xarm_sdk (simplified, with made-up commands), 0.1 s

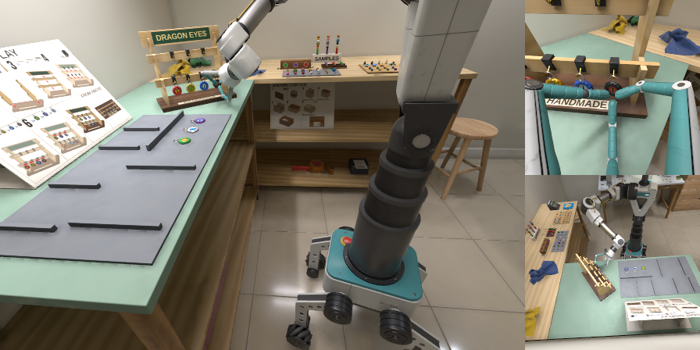R 702 -287 875, 74 -53 -42, -68 -58 -45, 10, tips 0 -12 165, 10 6 165, -9 6 165. Base. Camera 145 608 1143, 31 -75 -58, -93 -35 -5
arm.set_servo_cartesian([702.0, -286.8, 875.4, -133.2, -51.8, -89.3])
arm.set_gripper_position(49)
arm.move_thumb(0.0, -11.9, 165.3)
arm.move_index(10.2, 5.6, 164.9)
arm.move_middle(-9.4, 5.5, 165.2)
base.move(0.0, 0.0, 0.0)

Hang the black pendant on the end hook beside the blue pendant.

arm.set_servo_cartesian([707.9, -291.2, 875.9, -133.2, -51.8, -89.4])
arm.set_gripper_position(68)
arm.move_thumb(0.0, -13.9, 167.3)
arm.move_index(12.2, 6.6, 166.9)
arm.move_middle(-12.4, 6.6, 167.2)
base.move(0.0, -0.1, 0.0)
